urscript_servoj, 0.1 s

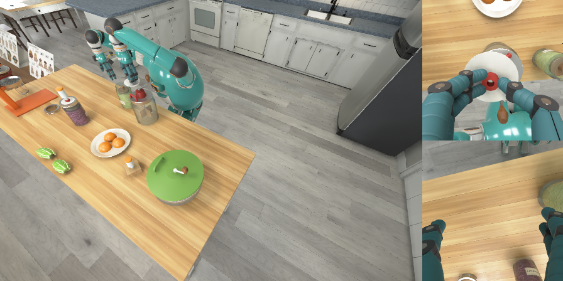R joints 115 90 -53 123 121 -107 -23, 368 -253 173, 1 0 -100, 0 100 0, 126, tips 0 -75 146, 12 74 147, -12 74 147. L joints 157 69 -84 90 -49 114 -27, 404 169 333, 1 1 -100, 0 -100 -1, 14, tips 0 15 145, 12 -15 147, -12 -16 146. Torso joints 401. Base. Camera 772 1018 854, -50 -39 -77, -66 75 5
servoj([2.0150, 1.5642, -0.9243, 2.1446, 2.1112, -1.8713, -0.3935]) # right
rq_move(0) # right
set_thumb([0.000, -0.075, 0.146]) # right
set_index([0.012, 0.074, 0.147]) # right
set_middle([-0.012, 0.074, 0.147]) # right
servoj([2.7329, 1.1973, -1.4575, 1.5700, -0.8537, 1.9941, -0.4692]) # left
rq_move(227) # left
set_thumb([0.000, 0.015, 0.145]) # left
set_index([0.012, -0.015, 0.147]) # left
set_middle([-0.012, -0.016, 0.146]) # left
set_torso([0.401])
set_base([0.000, 0.000, 0.0000])

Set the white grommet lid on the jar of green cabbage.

servoj([2.0168, 1.5654, -0.9225, 2.1443, 2.1133, -1.8724, -0.3934]) # right
servoj([2.7649, 1.0554, -1.4614, 1.4865, -0.8260, 1.9639, -0.4067]) # left
rq_move(255) # left
set_thumb([0.000, 0.008, 0.143]) # left
set_index([0.012, -0.009, 0.145]) # left
set_middle([-0.012, -0.010, 0.144]) # left
set_base([0.000, 0.000, -0.0001])
